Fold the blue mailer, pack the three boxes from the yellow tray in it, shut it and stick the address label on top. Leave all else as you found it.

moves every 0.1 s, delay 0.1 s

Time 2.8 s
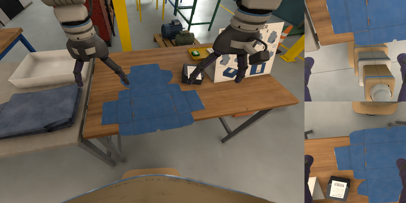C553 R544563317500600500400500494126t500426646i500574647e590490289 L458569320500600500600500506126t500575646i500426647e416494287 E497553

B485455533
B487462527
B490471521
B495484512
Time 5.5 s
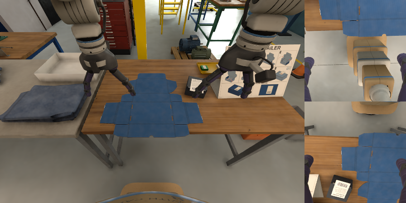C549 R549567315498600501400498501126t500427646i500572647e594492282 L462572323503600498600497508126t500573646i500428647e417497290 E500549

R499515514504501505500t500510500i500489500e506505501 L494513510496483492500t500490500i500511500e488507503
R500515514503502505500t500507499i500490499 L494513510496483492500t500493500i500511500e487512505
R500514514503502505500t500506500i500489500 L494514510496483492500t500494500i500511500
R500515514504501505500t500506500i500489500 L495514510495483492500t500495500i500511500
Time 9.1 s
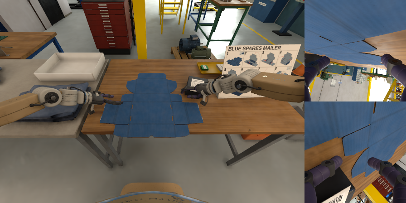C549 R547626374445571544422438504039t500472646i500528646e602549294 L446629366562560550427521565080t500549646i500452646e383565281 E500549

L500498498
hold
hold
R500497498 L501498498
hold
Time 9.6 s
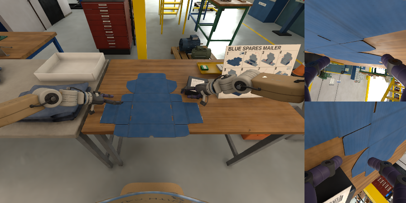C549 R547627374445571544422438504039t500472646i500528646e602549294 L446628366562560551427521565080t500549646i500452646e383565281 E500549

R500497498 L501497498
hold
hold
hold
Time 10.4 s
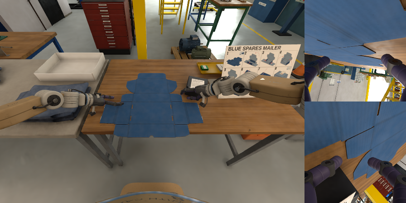C549 R547631374445571544422438504039t500472646i500528646e601552294 L446632366562560551427521565080t500549646i500452646e384567281 E500549

R501509492 L500509492
R501505487e504501498 L501504488
R500502482e509498495 L500502483
R500501479e511498495 L500502479
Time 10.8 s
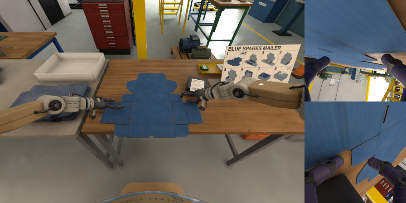C549 R547633370445571544422438503036t500474645i500528646e603553293 L446635362562559552427520565080t500549646i500452646e382569278 E500549

R500501478t500496501 L500501476t500499501
R500500478t500495501 L500501476
R500500477t500494501 L500501476
R500500477t500493501 L500502476
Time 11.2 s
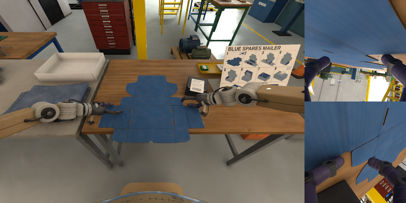C549 R547633363446571545422438503036t500475645i500528646e608552290 L446635354561559552426519565080t500549646i500452646e378569274 E500549

R500501477 L500502476
R501501478t500493501 L500502476
R501501478t500493502 L500502476t500499500
R500501479 L500502478
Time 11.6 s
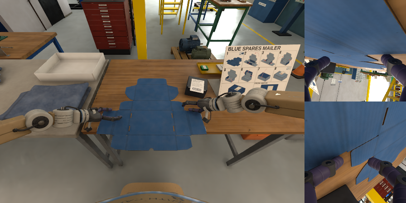C549 R547633353446571545422438503037t500473645i500528646e615551285 L446635344561559552426519565080t500549646i500452646e372568267 E500549

R500501485t500492502 L500502486
L500502493t500499500
R500502497
hold
R500501499499500501500t500492501 L501500497498500500500
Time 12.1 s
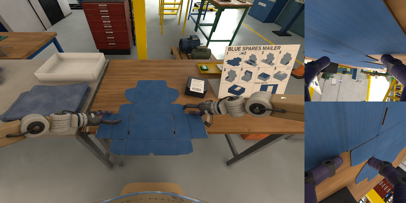C549 R547633350445571545422438503038t500473646i500528646e617551284 L446635341562559552427519565080t500549646i500452646e371568265 E500549

R499494505499501503500 L505493498499500501500
R497488513499503505500t500491501 L512486497501500501500
R495487520497505508500t500494501 L525487492503500502500
R493491521496506512500t500503500 L537494483504500504500e510508508
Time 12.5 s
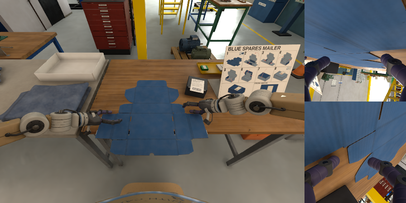C549 R546630354443569545425434507046t500465647i500528646e615551285 L450632340560560553426517565079t500548646i500452646e372568266 E500549

R492495520496507513500t500506499 L543499478504500505500e515513510
R490497521496508514500t500506499 L546500476504500505500t500501499e519518511
R491500520495508514500t500504499 L545501477504500504500e523521511
R493501521495508513500t500502500 L543502478504500504500
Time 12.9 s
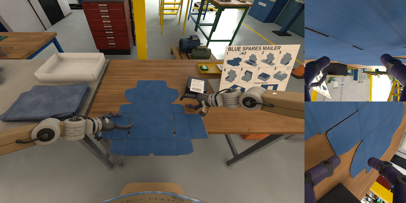C549 R542629364435560547441422519041t500470646i500528646e610557288 L468632331556561556426508566080t500548646i500452646e379575270 E500549

R496502521496507512500 L538502480503501504500
R498504519497506511500 L533504482503501504500
R499502512498504507500 L521508488502500503500
L510512493
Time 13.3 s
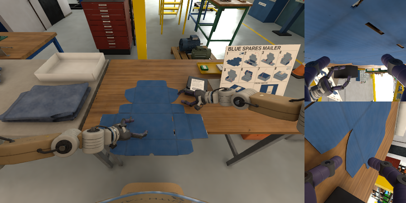C549 R540630372430552549457414529039t500472646i500528646e603564290 L484634324553562558426501567080t500549645i500452646e389584272 E500549

L503512497501500500500
L500511498
L499510499t500499501
L499509499500500501500i500499501
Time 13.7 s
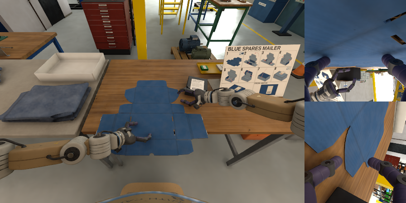C549 R540630373430551550458414530039t500472646i500528646e603564290 L485637323554560559426500567081t500550645i500453646e390586271 E500549

L499509498505500502500
L499509498510500502500t500498501
L499509498512500502500
L499509499512500502500i500499502
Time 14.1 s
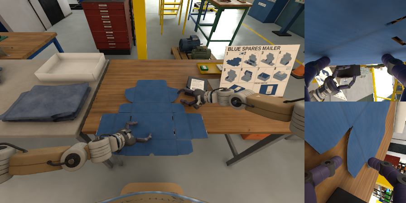C549 R540630373430551550458414530039t500472646i500528646e602564290 L485637323554555564425496567080t500549646i500453646e391588269 E500549

L499509499508500503500
Lt500498500
L499508501i500498502
Lt500497500
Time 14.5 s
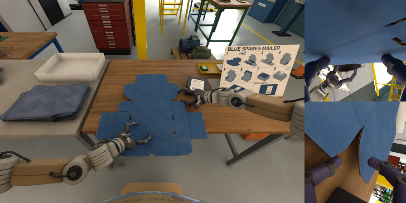C549 R540630374430551550458414530039t500472646i500528646e602564291 L485637323554547569426488566080t500550646i500453646e392591266 E500549

R499499500
R491499505
R482499511
R477499514 Lt500497500
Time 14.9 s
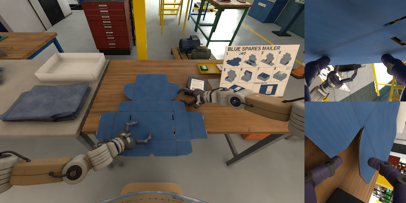C549 R538630375430551549458414530039t500472646i500528646e598565293 L485637323555547569426488566080t500549646i500453647e392591266 E500549

R477498514 Li500497501
R478498514
R480498513501500500500
R487496504506496498500 L500509501497499503500
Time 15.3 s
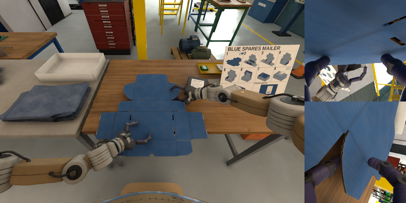C549 R529630381430551549458414530039t500472646i500528646e588566296 L485637323555547569426488566080t500549646i500452647e392591266 E500549

R495493496511491496500 L500509501494499503500
R499491492514489495500 L501509501493499503500
R499491491515488495500 L500509501493499503500
R498491490514488495500 L500509501493499503500
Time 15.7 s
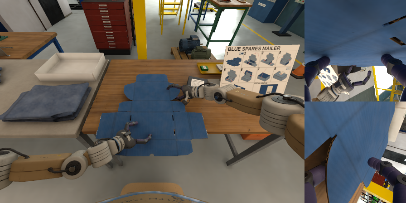C549 R525628380426548548450414510040t500471646i500528646e588566296 L485637323554552566426493567080t500549646i500452647e391589268 E500549

R499492491513489495500 L500509500493499502500
R498491491514489495500 L500509500492500502500
R498490491514488495500 L500510500492500502500t500497501
R499489490513488496500t500502499 L499510499
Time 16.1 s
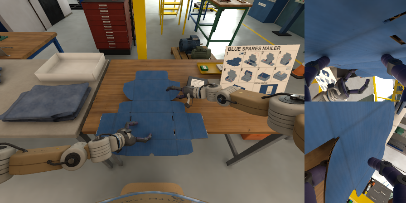C549 R524625377422544545445419483041t500470646i500528646e591564296 L485637324553559561426498567080t500549646i500451647e391586271 E500549

R500489490513487497500t500503499
R501490490513487497500t500504499
R501489490514487497500 Li500499500
R501489490513487498500t500505499 Lt500495500i500506500
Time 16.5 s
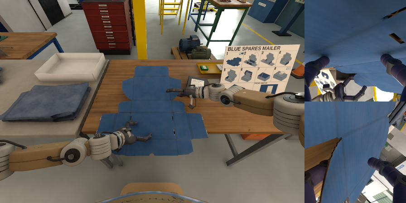C549 R524621372416540538447427457041t500469646i500528646e593563295 L485637324553560560425498567080t500548646i500451647e391586271 E500549

R502489489513487498500 Lt500492500i500512500
R502489488514488497500 Lt500491500i500514500
R501490487514489497500t500505500e504493501 Lt500492500i500512500
R502490485515488497500e504492501 Lt500493500i500509500
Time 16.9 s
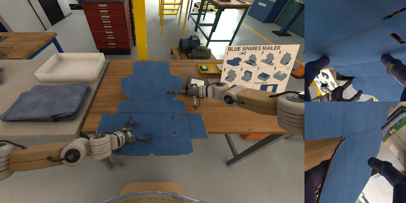C549 R525617368411536529454440434040t500471646i500528646e595561295 L485637324553560560425498567079t500548646i500453647e391586271 E500549

R501490485515488497500 Lt500495500i500506500
R501491484515489497500 Lt500496500i500504500
R501491483515490497500t500504499 Lt500497500i500503500
R501492483515492497500 Li500502500
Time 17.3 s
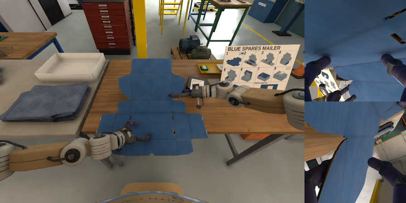C549 R525614362409534522464459416039t500472646i500528646e598557295 L485637324553560560425499567079t500549645i500453646e390586271 E500549

R501494481516493497500 Lt500498501
R501495480518494497500e517492493 Li500501501
R501496480518494497500e518494491
R501496480517495496500t500503499e517494491
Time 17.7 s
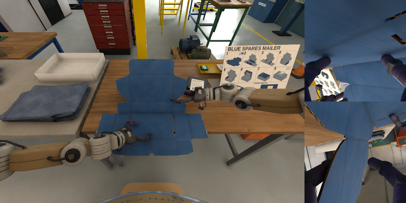C549 R526611354408533522472483406039t500472646i500528646e605552292 L485637324553560560425499566079t500549646i500454646e391586271 E500549

R501498480517495495500e515494491 Lt500498500
R500499480517496494500e515496490
R500501481517497493500e514498490 Li500500501
R501502480517497493500e514497490
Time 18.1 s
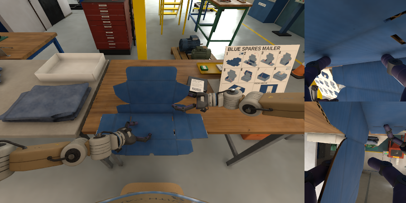C549 R526612346409534525477510403038t500472646i500528646e612551288 L485637324553560560425499567079t500549645i500453646e390586271 E500549

R501503480517496493500t500502499e513501489
R500505480517496493500e512505488
R501506481517496494500e509506490
R501508480518495495500e507508491
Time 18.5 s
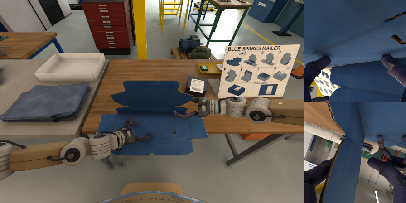C549 R526614338411536529484536408039t500472646i500528646e618552283 L485637324553560560425500567079t500549645i500453646e390586271 E500549

R501510480518495495500e507510490
R501511481517495496500e506512490
R502512483517494496500t500502500e504511492
R502513484517493496500
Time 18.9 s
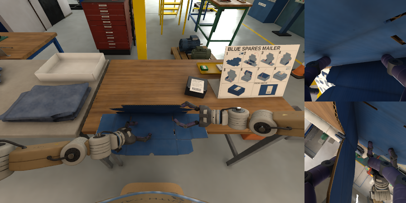C549 R527617331412534532493557418039t500472646i500528646e620555280 L485637324553560560425500567079t500549645i500453646e390586271 E500549

R502513485516493496500
R501508490510496498500t500502500
R500502496502499500500
R499493505494503501500e502501497
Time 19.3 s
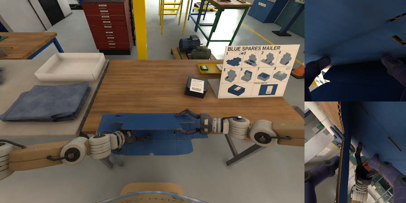C549 R528623326411532531502573432039t500472646i500528646e620559278 L485637324554560560425500567079t500549645i500454646e390586271 E500549

R498487511487505503500
R498485514484506504500
R498485516483506504500t500501499
R498486517483506504500
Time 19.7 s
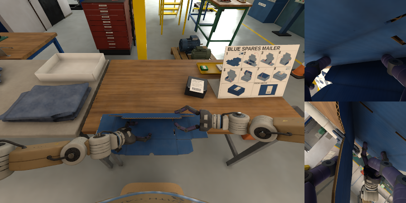C549 R527618331411534532494559420038t500472646i500528646e621557279 L485637324554560560425501567079t500549645i500454646e390586271 E500549

R498489516483505504500t500500499
R498489517483504504500
R498490517483504505500
R499492517484504505500t500500501
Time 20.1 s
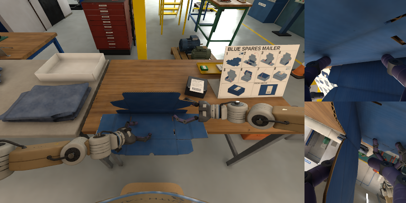C549 R526614337411536529486539409039t500472645i500528646e619555281 L485637324554560560425501567079t500549645i500454646e390586271 E500549

R499493517484504506500
R499495517484503506500
R499496517484503507500
R499497517484503506500
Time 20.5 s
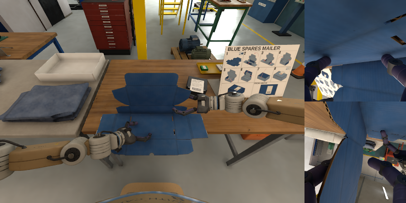C549 R526611346409534525478511403039t500471646i500528646e614556285 L485637324554560560425501567079t500549645i500454646e390586271 E500549

R499498517484503506500
R499500518483504505500
R499501517483505503500
R499502517483506502500
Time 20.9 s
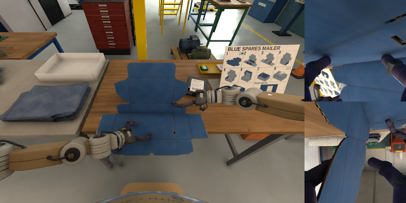C549 R526611352408532521474488404039t500472646i500528646e609559288 L485637324554560560425501567079t500549645i500454646e390586271 E500549

R499502517484506503500
R498503516484507503500
R498504515485508503500
R498506514486510502500
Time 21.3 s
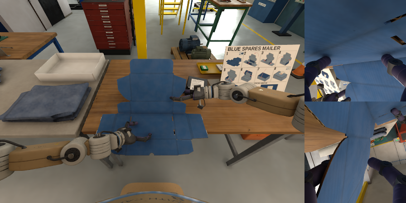C549 R525613361408534521466461414039t500472646i500528646e600562293 L485637324554560560425501567079t500549645i500453646e390586271 E500549

R498507513485511502500
R498506513486511503500
R499505512487510503500
R499503507492506502500
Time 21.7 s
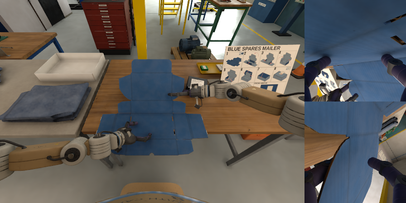C549 R524616367411535528456443431039t500472646i500528646e595564294 L485637324554560560425501567079t500549645i500453646e390586271 E500549

R500501501498502500500
R499499499
R500498499
hold
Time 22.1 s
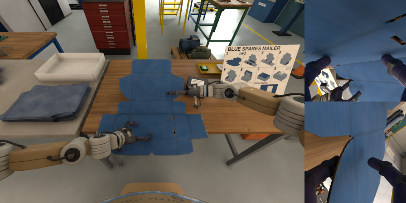C549 R524617368411536529454439435039t500472646i500528646e595564294 L485637324554560560425501567079t500549645i500453646e390586271 E500549

hold
R517506491495499499500t500497500i500503500
R533513483491498497500
R540516480489498497500i500503500
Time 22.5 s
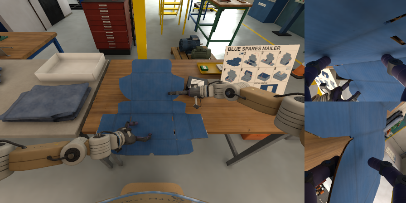C549 R529619366412539527454437438041t500471646i500529646e598564293 L485637324554560560425501567079t500549645i500453646e391586271 E500549

R539516480489498497500
R531514482490498497500
R519511485492498498500
R497508490495499498500
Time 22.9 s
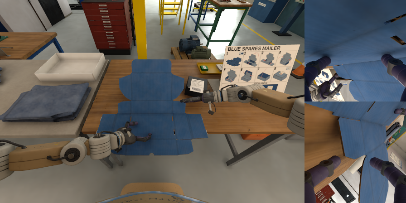C549 R543626359413545519453431446045t500469646i500531647e601563291 L485637324554560560425501567079t500549645i500454646e390586271 E500549

R479504493497499499500
R480494486
R489486475
R494481471e534487482
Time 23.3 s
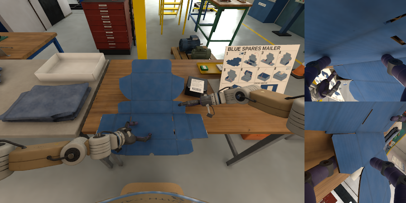C549 R539627354413547515452428449045t500469646i500531647e603563291 L485637324554560560425501567079t500549645i500453646e390586271 E500549

R490482472
R482484476
R476486480
R471491487t500502499
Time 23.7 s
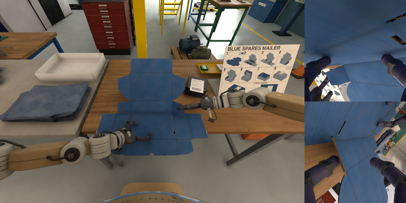C549 R532620342413547516452429449047t500467647i500531647e615558284 L485637324554560560426500567079t500549645i500454646e390586271 E500549

R468495493500500500500
R467499500500501499500
R468503505500502498500
R471508510500503497500
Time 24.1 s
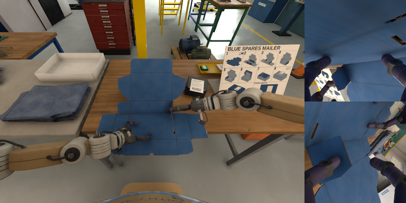C549 R521619340414548516451429449046t500468646i500531647e611560286 L485637324554560560425501567079t500549645i500454646e390586271 E500549

R475511512499504496500t500501500
R480512514499505496500
R485511513499505496500
R493506508500503497500
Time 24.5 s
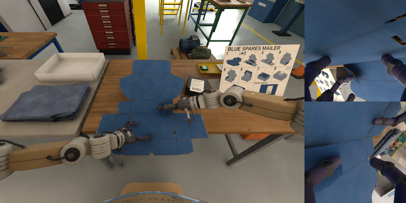C549 R509624346418553520444431454044t500470646i500531647e600563292 L485637324554560560425501567079t500549645i500454646e390586271 E500549

R498502502
Rt500499500
Rt500499501
Rt500498501
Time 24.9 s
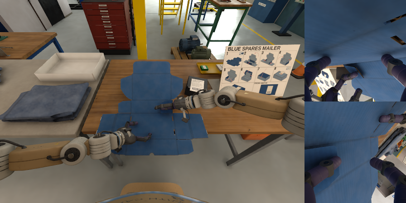C549 R508625348419554522442432454044t500470646i500531647e599563293 L485637324554560560425501567079t500549645i500453646e390586271 E500549

hold
hold
hold
R500499500t500498500
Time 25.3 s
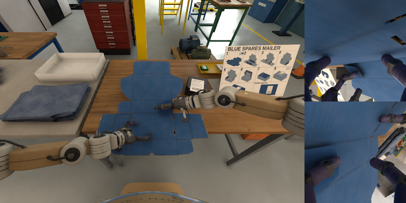C549 R508625348419554522442432454045t500469646i500531647e599563293 L485637324554560560426501567079t500549645i500453646e390586271 E500549

hold
R500499500
hold
hold
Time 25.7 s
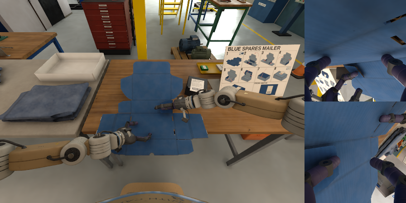C549 R508625348419554522442432454046t500468646i500531647e599563293 L485637324554560560426501567079t500549645i500453646e390586271 E500549

R515489490
R530479482
R540478482
R542485486499500501500t500501500e532484482 L499508498
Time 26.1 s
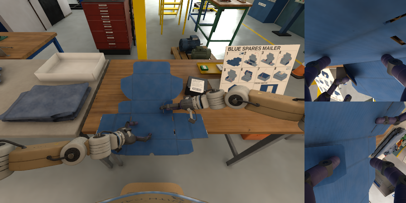C549 R519619343419555522442433455046t500467646i500531647e610559287 L485637324554560560425501567079t500549645i500454646e390586271 E500549

R538492482498502503500 L499499499499500502500e501496505
R529499473497504505500 L499491499498498501500t500493500i500504500e500493507
R521502461497506508500 L500487502496495501500t500483499i500520498
R516503452496508510500 L500488505493491503500t500472496i500537492
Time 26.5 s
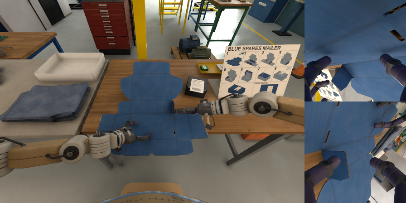C549 R532618331417550525444427461046t500468646i500531647e623558274 L485635324551562559423502564067t500542646i500458647e390584273 E500549

R510505449496510510500 L500493507490489505500t500499501i500502500
R503507450495510509500 L500496508488487505500t500508501
R492509451494511508500 L499497510487486505500
R482510454493512507500 L498498511487486505500i500491501
